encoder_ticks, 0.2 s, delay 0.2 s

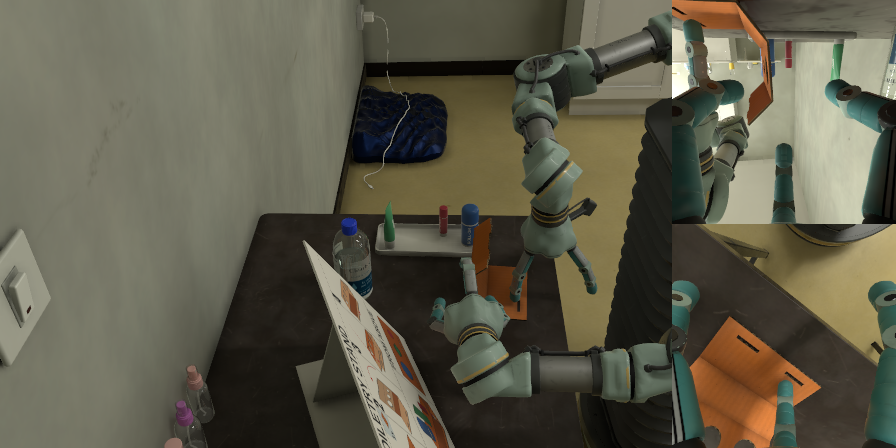R joints 76 -3 -92 86 -140 118 138, 411 78 36, -7 -14 -99, -4 99 -13, 141, tips 0 -82 147, 71 41 147, -61 37 150. L joints 48 37 -43 57 -80 97 -2, 567 180 96, 2 -97 -24, 87 13 -48, 77, tips 0 47 147, 40 -23 147, -40 -23 147. Torso joints 265. Base. Camera 679 1140 978, 8 -79 -60, -100 -4 -8
2910,2017,1002,3028,456,3387,3621,141,0,-82,147,71,41,147,-61,37,150,2596,2466,1560,2691,1139,3153,2027,77,0,47,147,40,-23,147,-40,-23,147,265,0,0,2048

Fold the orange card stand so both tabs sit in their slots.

2963,2033,946,3073,479,3370,3469,142,0,-82,147,71,41,147,-70,40,147,2737,2423,1450,2607,1029,3204,2031,80,0,48,147,41,-24,147,-42,-24,147,265,0,0,2048
